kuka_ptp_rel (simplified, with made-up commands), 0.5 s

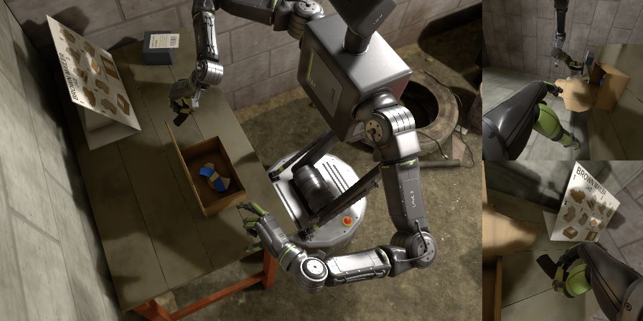R joints 96 47 -101 120 56 -97 113, 470 -225 937, 1 0 -100, 76 -65 1, 27, tips 15 22 125, 24 64 126, 6 63 125, -10 43 56, -22 42 51. L joints 15 59 -6 100 134 -62 -111, 468 254 990, 62 -55 -56, 27 82 -50, 96, tips 15 12 123, 24 -106 124, 6 -106 125, -10 -40 67, -22 -39 60. Torso joints 392. Base. Camera 605 584 1995, -19 -45 -87, -91 42 -2

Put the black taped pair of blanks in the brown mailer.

R: PTP_REL {A1 -1.81, A2 -5.50, A3 0.42, A4 3.47, A5 -3.83, A6 7.02, A7 -9.53}
R: GRIP(12.1)
L: PTP_REL {A1 -0.06, A2 -0.10, A3 -0.04, A4 -0.08, A5 -0.06, A6 -0.02, A7 -0.13}
SET_torso({t1 1.1})
